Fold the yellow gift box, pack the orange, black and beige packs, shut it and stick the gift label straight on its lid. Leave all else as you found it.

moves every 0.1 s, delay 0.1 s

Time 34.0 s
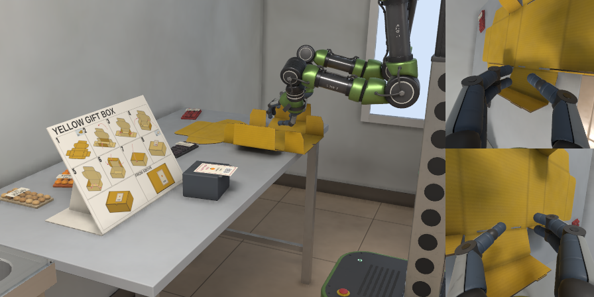C518 R561632777440580492422443525045t500468645i512531647m488531647e663587761 L546625715462564566568568473024t500521645i512480646m488480646e636585654

R496511480490533492500 L519504499509466484500
R496510480490533492500 L519504499509466484500
R496511480490533492500 L518505498508466483500
R495510480490533491500 L518504498508467483500
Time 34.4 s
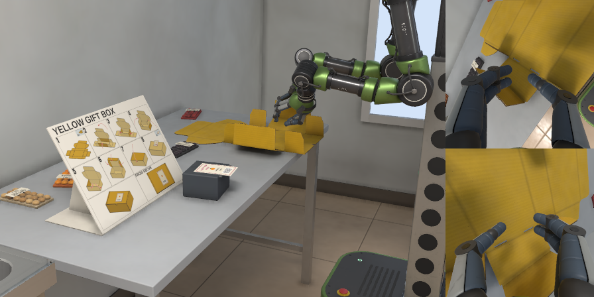C518 R559636770448585506434456561045t500468645i512531647m488531647e661587761 L552626715449567554583554513026t500522645i512479646m488479646e644583649

R495510480490533491500 L518504498508467482500
R495510480490533491500 L518505498509467482500
R495510480490533491500 L517506498509467481500
R496510481490533491500 L517505498509467481500
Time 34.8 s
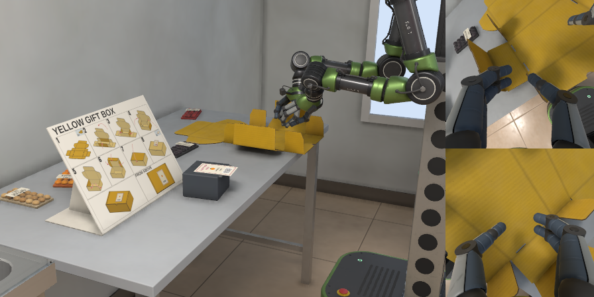C518 R557640764460591514458469585045t500468645i512531647m488531647e658587760 L557628714445573540581535547026t500522645i512479646m488479646e650580644

R496510481490533491500 L516505498509468481500
R495509481490533491500 L516505498509468481500
R495509481490533491500 L516506498509468481500
R495509481490531492500 L515505498508469482500
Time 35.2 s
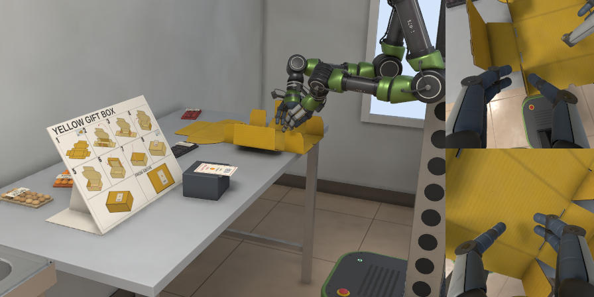C518 R556643758475596516489481598045t500468645i512531647m488531647e654587760 L562630713449581528564514576026t500522645i512479646m488479646e653578640

R497506486493523494500 L512504498506478486500
hold
L504500500502495497500
hold
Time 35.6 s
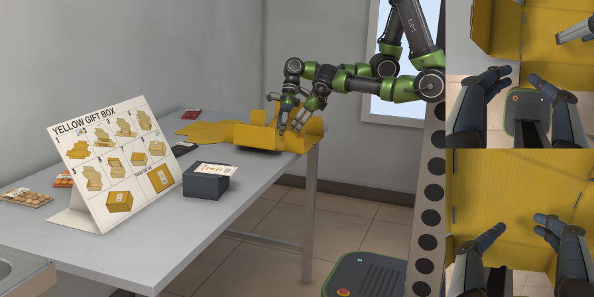C518 R555646754485598514512488599045t500468645i512531647m488531647e652586760 L565631713455587522545500589026t500522645i512479646m488479646e654577636

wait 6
R501499501
hold
hold
hold
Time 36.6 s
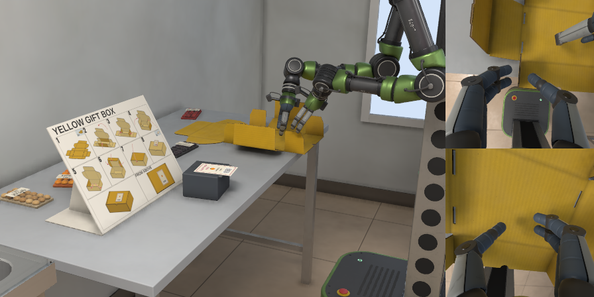C518 R555645754485598513512488599045t500468645i512531647m488531647e652586760 L565631713455587522544500590026t500522645i512479646m488479646e654577636

R502508501 L502511501t500496500i500504500m500504500
R503517502500499500500 L504521502500499500500t500495500
R503523502 L504528503i500504500m500504500
R502522502 L503527502t500495500i500504500m500504500
